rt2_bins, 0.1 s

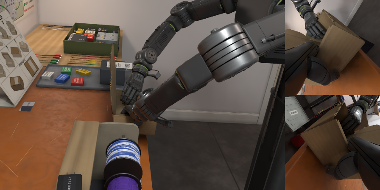R 484 -109 23, 40 15 -90, 2 99 17, 6, tips 13 30 103, 18 48 103, 3 49 104, -10 51 102, -23 57 92. L 484 101 29, 34 -14 -93, 2 99 -14, 5, tips 11 -30 104, 17 -47 104, 4 -48 105, -11 -50 101, -23 -52 92. Base. Camera 535 981 563, -8 -90 -42, -99 5 9

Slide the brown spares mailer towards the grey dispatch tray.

0 128 127 129 125 129 127 255 128 129 127 128 128 128 128 128 128 128 128 128 128 128 128 128 129 129 130 129 127 255 128 128 128 128 128 128 128 127 129 128 128 128 128 129 127 128 128 128
